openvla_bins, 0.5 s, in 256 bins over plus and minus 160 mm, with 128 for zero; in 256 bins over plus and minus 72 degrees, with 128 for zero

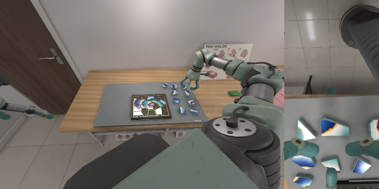R 345 -59 754, -1 67 74, -49 65 -59, 42, tips 0 -28 132, 26 15 133, -26 15 132. L -380 103 304, 0 67 75, 86 -38 34, 142, tips 0 82 147, 71 -41 147, -71 -41 147. Base. Head -31 48. Camera 611, 0 -67 -75

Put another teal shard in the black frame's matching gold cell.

131 121 162 128 119 117 52 128 129 127 123 125 126 132 126 127 128 128 128 128 128 128 255 128 128 128 128 128 128 128 128 128 128 128 128 128 128
